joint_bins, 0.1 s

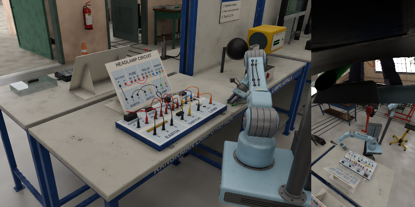R joints 86 64 -10 69 7 114 -9, 171 -541 -16, 62 53 -58, -65 76 0, 22. Torso joints 515. Base. Camera 217 991 666, 24 -87 -43, -96 -26 0

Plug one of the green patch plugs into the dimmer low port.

128 128 128 128 128 128 128 1 128 128 128 128
